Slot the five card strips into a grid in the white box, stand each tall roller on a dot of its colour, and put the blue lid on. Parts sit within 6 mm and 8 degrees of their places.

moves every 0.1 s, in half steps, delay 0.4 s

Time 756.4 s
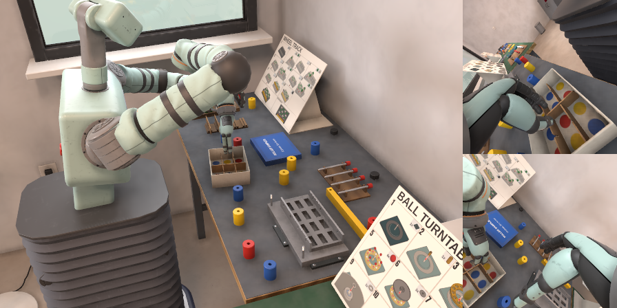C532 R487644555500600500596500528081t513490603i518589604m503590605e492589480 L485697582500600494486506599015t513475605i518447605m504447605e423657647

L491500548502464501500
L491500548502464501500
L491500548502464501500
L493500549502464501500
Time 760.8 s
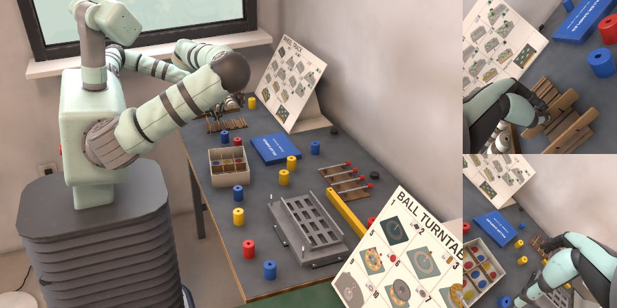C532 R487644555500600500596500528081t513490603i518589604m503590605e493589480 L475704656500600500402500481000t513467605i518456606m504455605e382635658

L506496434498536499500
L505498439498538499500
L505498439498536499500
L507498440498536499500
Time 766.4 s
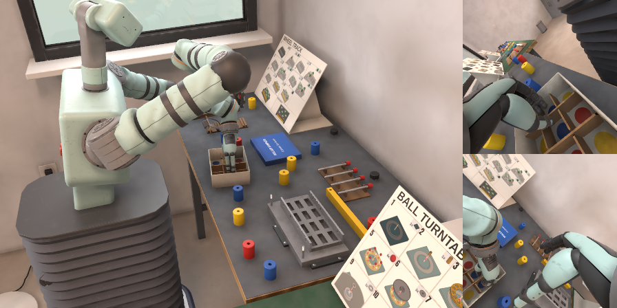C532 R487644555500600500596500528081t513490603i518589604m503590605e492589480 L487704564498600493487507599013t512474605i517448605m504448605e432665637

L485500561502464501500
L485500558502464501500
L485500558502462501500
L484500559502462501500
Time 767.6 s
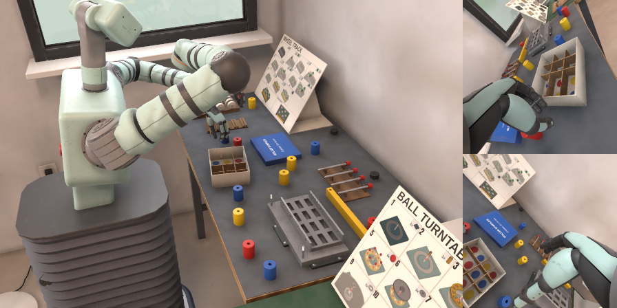C532 R487644555500600500596500528081t513490603i518589604m503590605e493589480 L477698605500600496423503564017t512476604i517446605m504446605e396648657

L486500559503462503500
L486500559504464501500
L485500558503464500500
L484498559503462500500
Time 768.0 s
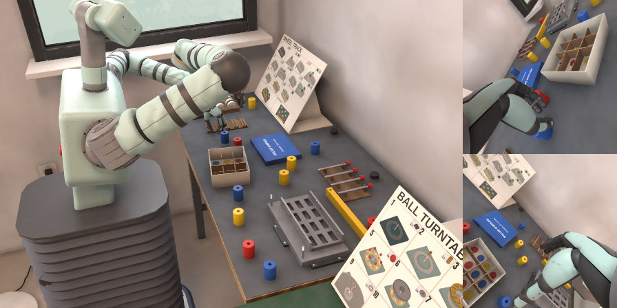C532 R487644555500600500596500528081t513490603i518589604m503590605e493589480 L474699619501600497408502539017t512476604i517446605m504446605e387640658

L484498559503462500500
L483500567503466503500
L483500572503470503500
L485498561503480500500
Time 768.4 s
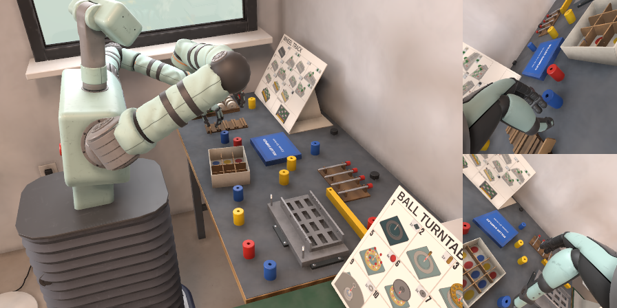C532 R487644555500600500596500528081t513490603i518589604m503590605e493589480 L471699633501600498401501511017t512476604i517446605m504446605e381634658

L488498542501490498500
L492498522
L496496505502500501500
hold
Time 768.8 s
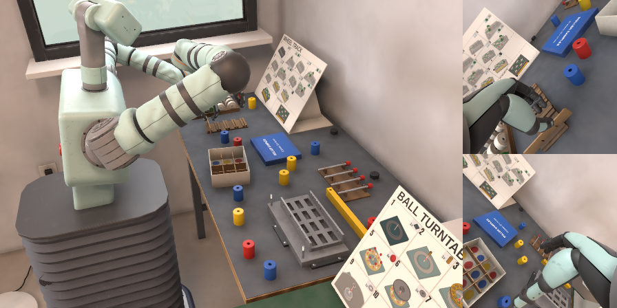C532 R487644555500600500596500528081t513490603i518589604m503590605e493589480 L467700648500600499401500485017t512476604i517446605m504446605e377628658

hold
hold
hold
hold
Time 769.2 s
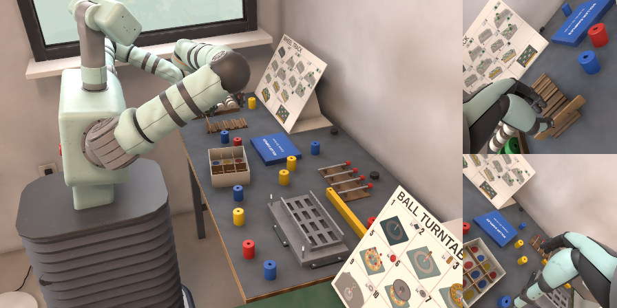C532 R487644555500600500596500528081t513490603i518589604m503590605e493589480 L466700654500600500402500480017t512476604i517446605m504446605e376625657

hold
L498496496
hold
L497496497
hold
L497504497
L498518499
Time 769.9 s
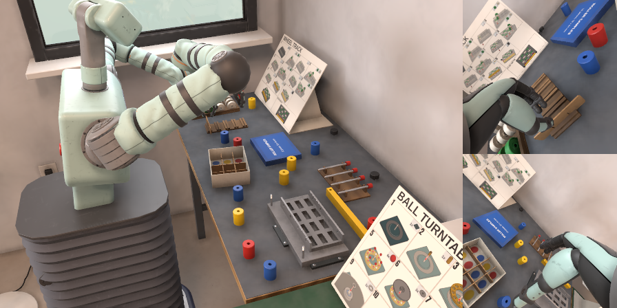C532 R487644555500600500596500528081t513490603i518589604m503590605e493589480 L466700654500600500402500480017t512476604i517446605m504446605e376625657

L498528499t500495500i500504500m500505500
L498532499
L498522499i500504500m500505500
L498508496t500496500i500504500m500505500
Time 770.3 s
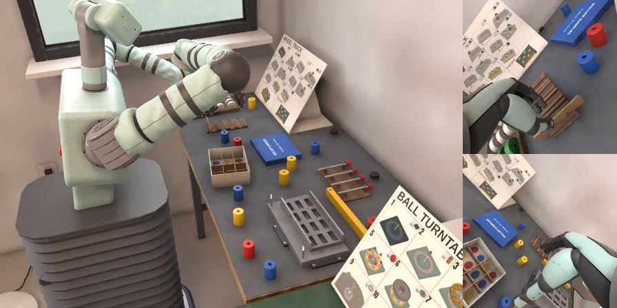C532 R487644555500600500596500528081t513490603i518589604m503590605e493589480 L466700654500600500402500480017t512476604i517446605m504446605e376626657

Lt500496500i500504500m500505500
Lt500496500i500504500m500505500
Lt500496500i500504500m500505500
Lt500499500i500504500m500501500
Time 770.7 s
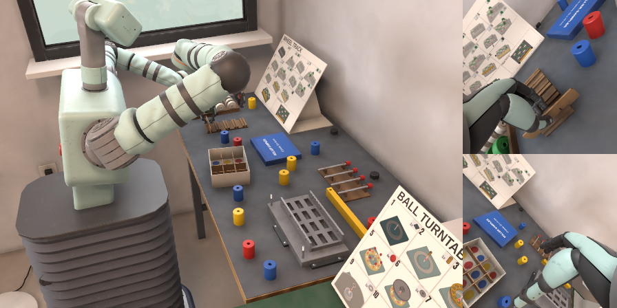C532 R487644555500600500596500528081t513490603i518589604m503590605e493589480 L466708654500600500402500480009t512471604i517449605m504451605e376633658

Li500504500m500501499
L498486499t501495498i500502499m500503498
L498468499t501492497i500502498
L499446489500502500500
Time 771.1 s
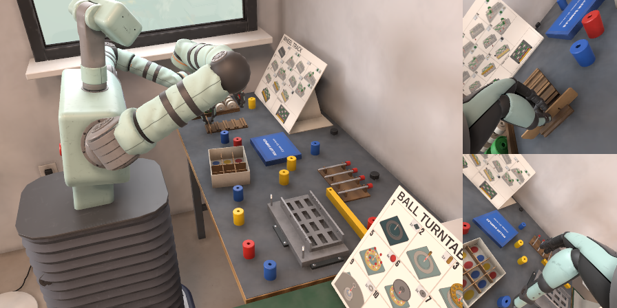C532 R487644555500600500596500528081t513490603i518589604m503590605e493589480 L466708654500600500402500480001t512468605i517454605m504455606e376634658

L505426473500504500500i500503499m500503499
L509430455498512499500i500504499
L512458442498526499500
L512480442498536499500
